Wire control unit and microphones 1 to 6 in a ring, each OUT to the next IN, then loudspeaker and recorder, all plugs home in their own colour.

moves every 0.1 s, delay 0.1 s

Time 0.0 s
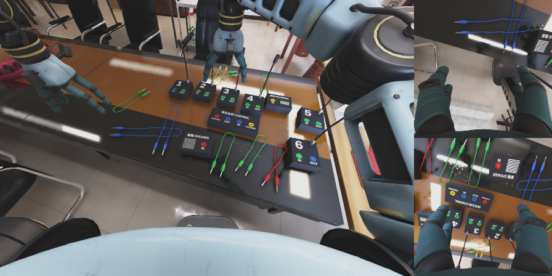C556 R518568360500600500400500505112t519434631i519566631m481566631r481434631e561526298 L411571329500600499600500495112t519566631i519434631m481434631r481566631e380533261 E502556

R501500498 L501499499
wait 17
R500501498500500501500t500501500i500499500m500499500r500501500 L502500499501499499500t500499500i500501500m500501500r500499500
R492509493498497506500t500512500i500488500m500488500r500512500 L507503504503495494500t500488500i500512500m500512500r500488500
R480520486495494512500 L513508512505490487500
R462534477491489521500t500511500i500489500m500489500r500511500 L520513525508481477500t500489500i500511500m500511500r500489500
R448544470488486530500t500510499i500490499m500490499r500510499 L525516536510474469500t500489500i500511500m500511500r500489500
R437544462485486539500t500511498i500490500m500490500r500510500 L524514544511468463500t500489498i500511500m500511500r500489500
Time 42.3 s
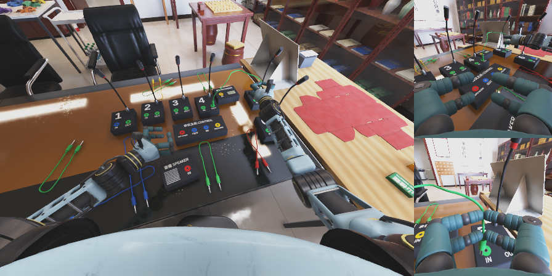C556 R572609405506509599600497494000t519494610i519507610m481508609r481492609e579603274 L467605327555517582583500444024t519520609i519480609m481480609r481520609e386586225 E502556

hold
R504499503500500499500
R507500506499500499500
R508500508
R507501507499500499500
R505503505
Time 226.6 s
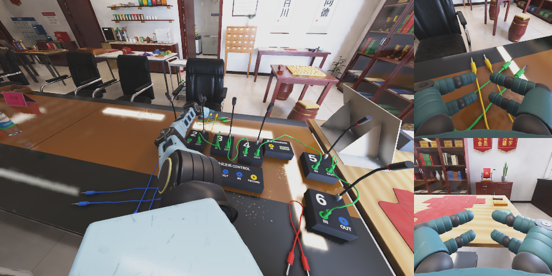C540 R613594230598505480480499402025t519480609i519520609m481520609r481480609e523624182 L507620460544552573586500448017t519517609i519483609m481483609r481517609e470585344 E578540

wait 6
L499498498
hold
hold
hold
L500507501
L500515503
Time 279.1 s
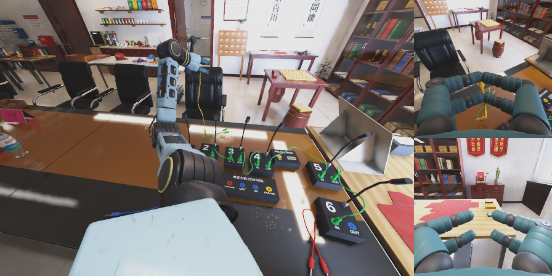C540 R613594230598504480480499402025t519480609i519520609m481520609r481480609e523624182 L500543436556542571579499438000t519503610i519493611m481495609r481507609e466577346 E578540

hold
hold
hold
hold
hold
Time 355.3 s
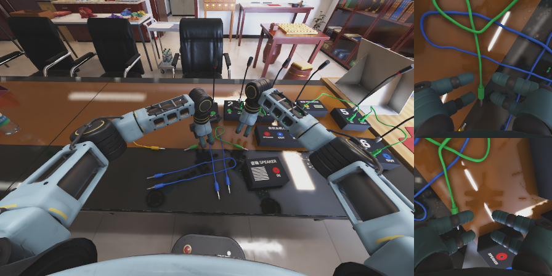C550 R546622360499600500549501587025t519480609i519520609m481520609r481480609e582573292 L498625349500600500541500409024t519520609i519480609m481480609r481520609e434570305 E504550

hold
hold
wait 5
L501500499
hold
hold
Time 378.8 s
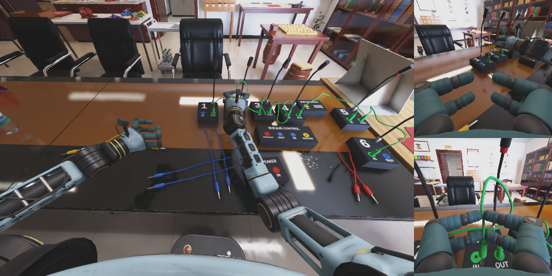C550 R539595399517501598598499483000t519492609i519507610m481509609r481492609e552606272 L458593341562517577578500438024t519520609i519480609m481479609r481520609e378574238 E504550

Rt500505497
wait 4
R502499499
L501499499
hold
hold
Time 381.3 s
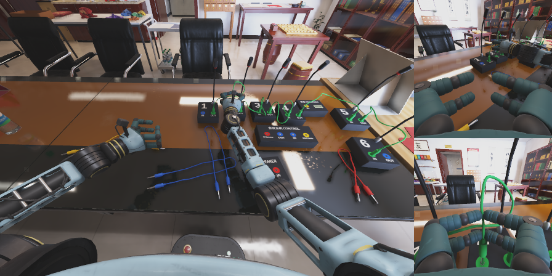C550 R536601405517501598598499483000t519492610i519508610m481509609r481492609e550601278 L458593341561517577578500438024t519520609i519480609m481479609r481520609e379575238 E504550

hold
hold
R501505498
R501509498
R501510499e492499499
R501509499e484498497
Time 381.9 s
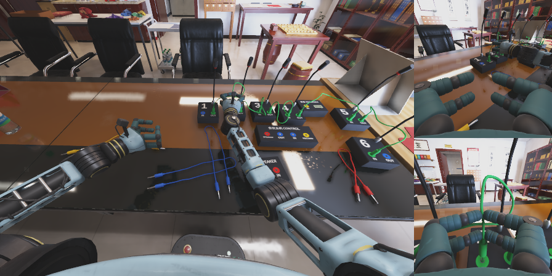C550 R536602405517501598598499483000t519492610i519508610m481509609r481492609e550601278 L458593341561517577578500438024t519520609i519480609m481479609r481520609e379575238 E504550

R501508499i500493494m500493495e484499496
R501507498t500506496i500491494m500492495r500508495
R501504499t500507495i500490493m500491493r500509494
Ri500489492m500490493r500510493
Rt500508494i500488491m500489492r500511492
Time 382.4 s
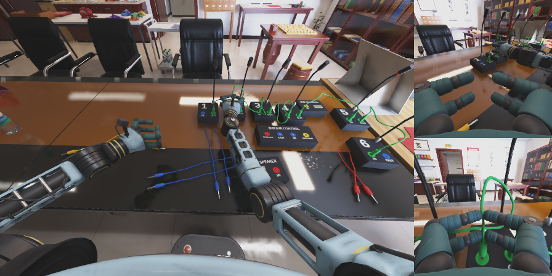C550 R536604405517501599599499483000t519492610i519508610m481509609r481492609e546601277 L458593341561517577578500438024t519520609i519480609m481479609r481520609e379575238 E504550

Rt500509493i500487489m500488490r500512490
Ri500487490r500512491 L501500500
R501504498 L501502500
R501506498e500504500 L501504499e500504500
Re500505500 L501504499
hold
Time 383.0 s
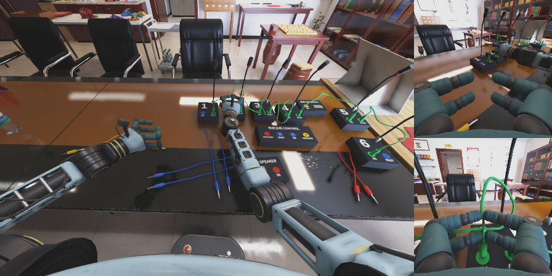C550 R536604405517501599599499483000t519492609i519507609m481509609r481492609e546600277 L458594342561517577578500438024t519520609i519480609m481479609r481520609e379575239 E504550

R502505499
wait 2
R502504499
R502505499 L501501500
R502507499e501504500 L501503500e500503500
R502509499e501506500 L501504500e500504500
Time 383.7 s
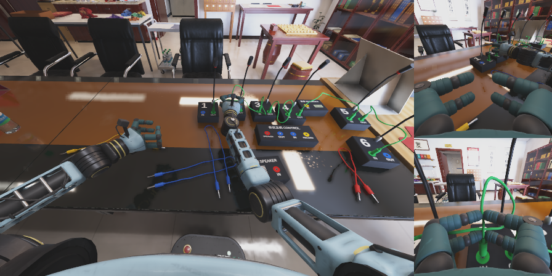C550 R536604406517501599599499483000t519492609i519507609m481509609r481492609e546600277 L458594342561517577578500438024t519520609i519480609m481479609r481520609e379575239 E504550

hold
hold
hold
hold
hold
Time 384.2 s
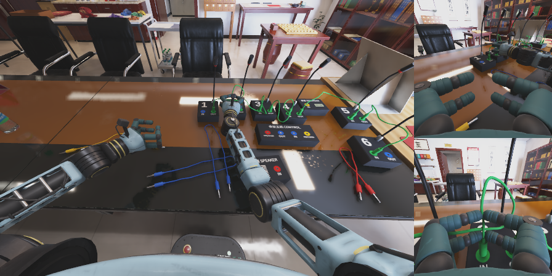C550 R536604406517501599599499483000t519492609i519507609m481509609r481492609e545600277 L458594342561517577578500438024t519520609i519480609m481479609r481520609e379575239 E504550

R502505498 L501501500
R502507499e501505500 L501504500e500504500
R502508499e501506500 L501505500
hold
hold
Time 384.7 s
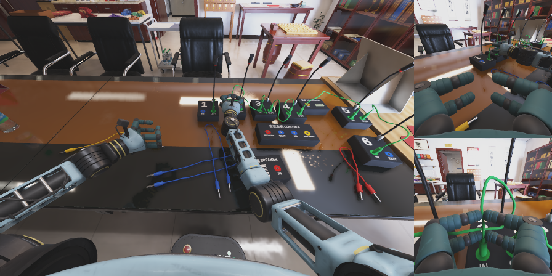C550 R536604406517501599599499483000t519492609i519507609m481509609r481492609e546600277 L458594342561517577578500438024t519520609i519480609m481479609r481520609e379575239 E504550

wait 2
R502504498
R502506498 L501502500
R502508498e502506500 L501504500e500504500
Re502506500 L501504500e500504500
R502508499 Le500504500
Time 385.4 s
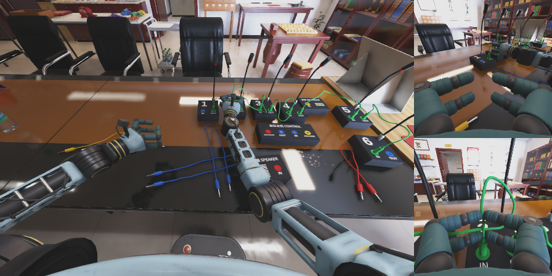C550 R536604406517501599599499483000t519492609i519507609m481509609r481492609e546600278 L458594342561517577578500438024t519520609i519480609m481479609r481520609e379575239 E504550

hold
hold
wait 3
R502508498i500488490m500488491
Rt500504496i500493494m500493494r500506494
Rt500495499i500504498m500503498r500496498
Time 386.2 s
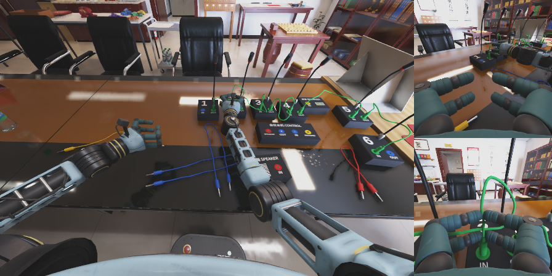C550 R536603406517501599599499483000t519492609i519507609m481509609r481492609e546600278 L458593342561517577578500438024t519520609i519480609m481479609r481520609e379575239 E504550

Rt500489500i500512500m500511500r500489500
Rt500488500i500513500m500512500r500488500
Rt500489500i500512500m500511500r500489500
Rt500493500i500505500m500505500r500494500
Rt500495500m500501500r500499500
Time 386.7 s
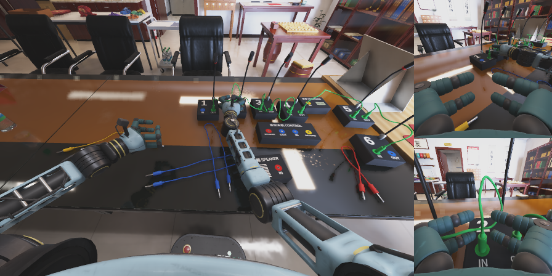C550 R536605405517501598598499483025t519479609i519520609m481520609r481480609e546601276 L458594341561517577578500438024t519520609i519480609m481479609r481520609e379575238 E504550

Rt500498500i500499500
Rt500504498i500494497m500494497r500506497
Rt500509496i500490494m500490494r500510494
Rt500510495i500488493m500488493r500512493
Rt500507497i500492495r500509495
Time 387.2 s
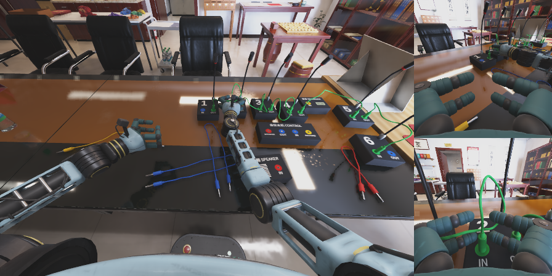C550 R536605405517501599599499483016t519482607i519514606m481515606r481485606e546601276 L458593341561517577578500438024t519520609i519480609m481479609r481520609e379575238 E504550

Rt500504499i500497500m500496500r500504499
Rt500502500i500501503m500498501r500503501
Rt500500501i500502504m500499502r500502501
Rr500502501
Ri500502502m500499501
R501499500t500499501i500502502m500500501r500501501 L502500499499500500500
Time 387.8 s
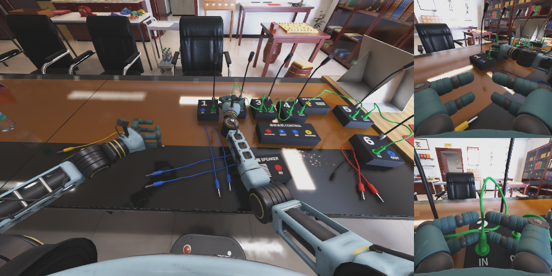C550 R536605405517501598598499483008t519487607i519511606m481513607r481486607e546601276 L458593341561517577578500438024t519520609i519480609m481479609r481520609e379575238 E504550

R502493500 L507501500496501503500
R502485501m500500501r500500501e502498502 L514503501492503506500
R501478499t500500501i500501501e500499501 L521505501489504509500
R501475496e500501499 L523507502487504511500
R500474492500499501500t500500501e501505495 L524509503485503513500e502490539
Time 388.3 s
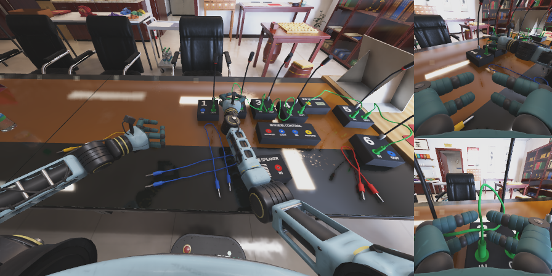C550 R536601405517501598598499483011t519486608i519512608m481513608r481486608e546601276 L462595342562527573576499435024t519520609i519480609m481479609r481520609e378572243 E504550

R499475481499494501500t500494501i500507501m500507501r500494501e509515486 L527511504482502516500
R498477472498489502500e520523480 L533513502479501518500
R497483474e520519482 L530509499483502515500
R498490483499493501500i500503500e514511490
hold
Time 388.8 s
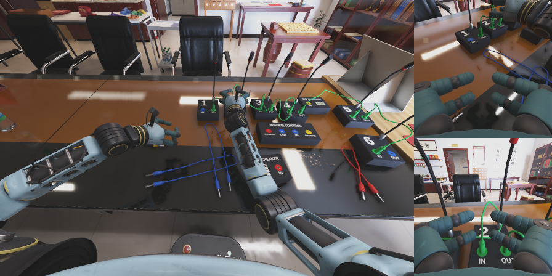C550 R535593398509503600600500491023t519480609i519519609m481519609r481481609e550606271 L473600343555555563575499434024t519520609i519480609m481479609r481520609e383578259 E504550

Ri500501500
hold
hold
hold
R501497489500496500500 L506501500497497503500
R501494479499492500500 L510504501494494505500
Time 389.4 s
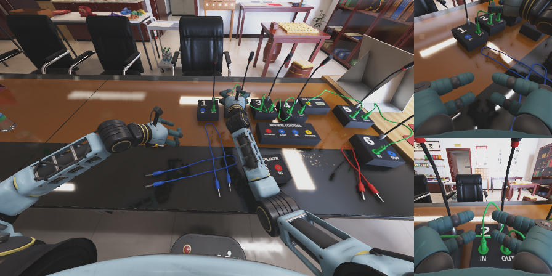C550 R535592397507503600600500493024t519480609i519520609m481520609r481480609e551607270 L474601343554558561575500434024t519520609i519480609m481479609r481520609e385580262 E504550

R502492465497487500500 L517506502489490508500
R502492455494482500500 L522508502486488510500
R501495447490479499500e573505480 L526510503483485512500
R500500444485478498500e576497483 L529511503481484513500
R500506447479481496500e566489490 L530511503479483513500
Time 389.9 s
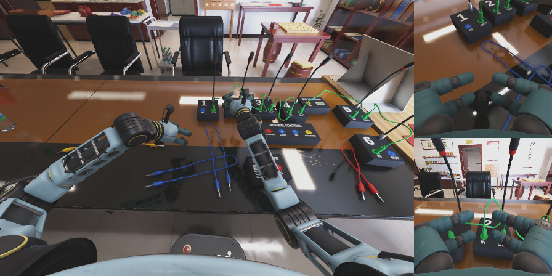C550 R535590384491509599600501509024t519480609i519520609m481520609r481480609e568612263 L480604344541571557582499443024t519520609i519480609m481479609r481520609e396589273 E504550

R499512454474485494500e551484499 L530511502478483512500
R499517466471490492500 L527510501479484511500
R499520476469495491500 L524509501480485509500
R500521484468499491500 L520508500483487507500
R500521488468502491500 L516506500486490505500
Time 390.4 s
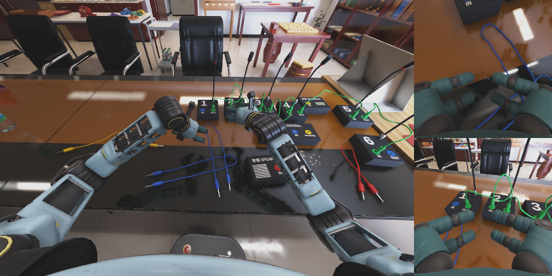C550 R534595368475541588596500527024t519480609i519520609m481520609r481480609e585607263 L490609345517590540593499463024t519520609i519480609m481479609r481520609e419591291 E504550

R500520490469503491500 L512504499490493504500
R500518491472503492500 L508503499494495502500
R500515492476502493500 L504501499497497501500
R500512493481502495500
R500508495486501496500
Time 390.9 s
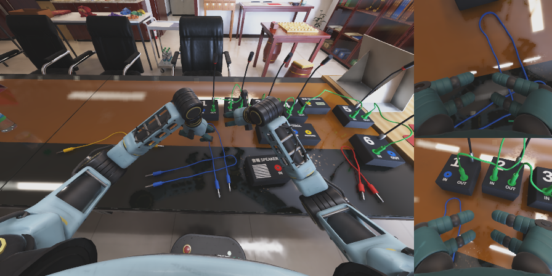C550 R535604364484574565597500524024t519480609i519520609m481520609r481480609e581602273 L494611344508595529596500473024t519520609i519480609m481479609r481520609e429590295 E504550

R500506496491501498500
R500502498495501499500
hold
hold
hold
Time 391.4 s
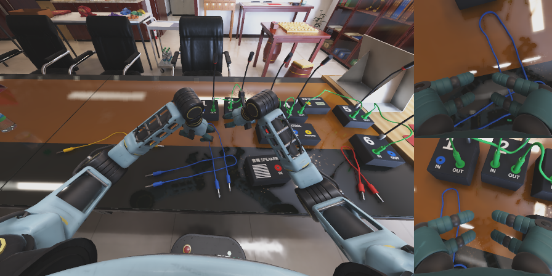C550 R535607362487583555598500522024t519480609i519520609m481520609r481480609e579599277 L495611344508596528597500474024t519520609i519480609m481479609r481520609e429590295 E504550

hold
hold
R499500499
L499500500
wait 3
B499500500
B491496503
B478489507
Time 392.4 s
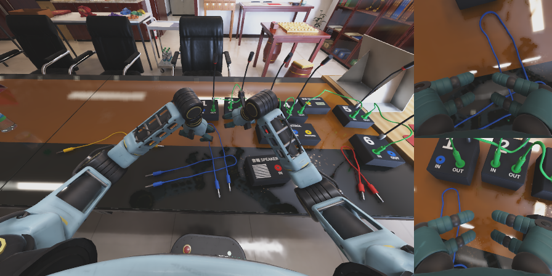C550 R535607362487583555598500522024t519480609i519520609m481520609r481480609e579599277 L494612344508596528597500474024t519520609i519480609m481479609r481520609e429590295 E504550

B465482512
R502496495 B459479514
B461480513
B471485509
B486493504
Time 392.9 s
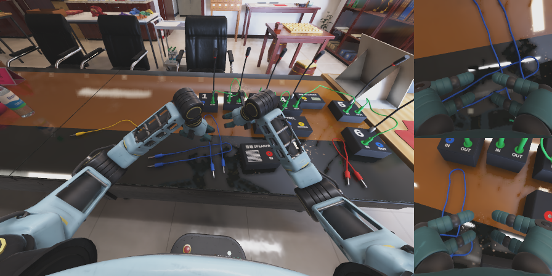C550 R534606363487582555598500522024t519480609i519520609m481520609r481480609e578599280 L494611345508595529597500474024t519520609i519480609m481479609r481520609e428590299 E504550

hold
hold
hold
hold
hold
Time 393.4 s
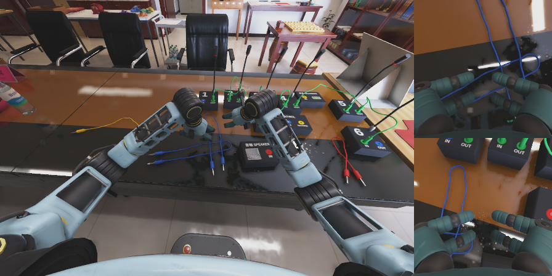C550 R535607362487583555598500522024t519480609i519520609m481520609r481480609e579599276 L494612344508596528596500474024t519520609i519480609m481479609r481520609e429590295 E504550

hold
hold
hold
hold
hold
R500502499496502499500 L504502494497496501500
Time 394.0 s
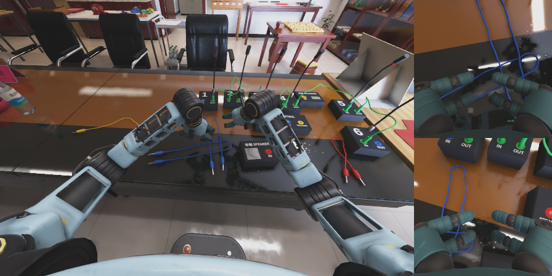C550 R535607362487583555598500522024t519480609i519520609m481520609r481480609e579599277 L494611345508596528597500474024t519520609i519480609m481479609r481520609e429590295 E504550

R500505499491504498500 L509506489494492501500
R501509500485506497500 L515511482490487502500
R501511500480507496500 L520514478487484502500
R502513500476509496500 L522515474485482502500
R501514499474510496500 L522515474485482501500e529505499
